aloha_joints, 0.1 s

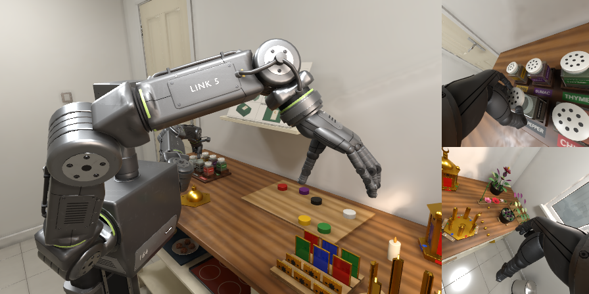R joints 151 15 -130 65 126 -73 36, 567 -106 1300, 0 0 -100, 100 0 0, 81, tips 13 -10 103, 18 89 104, 3 90 105, -11 90 102, -24 88 86. L joints 67 131 -112 44 116 -41 22, -172 839 963, -1 -1 -100, 34 -94 0, 22, tips 13 -16 90, 13 -65 91, 5 -37 56, -8 -35 50, -18 -34 45. Torso joints 672. Base. Camera 572 -556 1491, -38 88 -29, 92 39 -5
[1.162, 2.290, -1.952, 0.774, 2.025, -0.710, 0.389, 0.27, 0.013, -0.016, 0.090, 0.013, -0.065, 0.091, 0.005, -0.037, 0.056, -0.008, -0.035, 0.050, -0.018, -0.034, 0.045, 2.632, 0.267, -2.267, 1.143, 2.202, -1.269, 0.633, 1.00, 0.013, -0.010, 0.103, 0.018, 0.089, 0.104, 0.003, 0.090, 0.105, -0.011, 0.090, 0.102, -0.024, 0.088, 0.086, 0.672, 0.000, 0.000, 0.000]

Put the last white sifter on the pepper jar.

[1.134, 2.313, -1.950, 0.834, 2.015, -0.689, 0.429, 0.23, 0.013, -0.018, 0.090, 0.013, -0.063, 0.091, 0.005, -0.037, 0.056, -0.008, -0.035, 0.049, -0.018, -0.034, 0.045, 2.632, 0.268, -2.267, 1.144, 2.202, -1.269, 0.633, 1.00, 0.013, -0.010, 0.103, 0.018, 0.089, 0.104, 0.003, 0.090, 0.105, -0.011, 0.090, 0.102, -0.024, 0.088, 0.086, 0.672, 0.000, 0.000, 0.000]
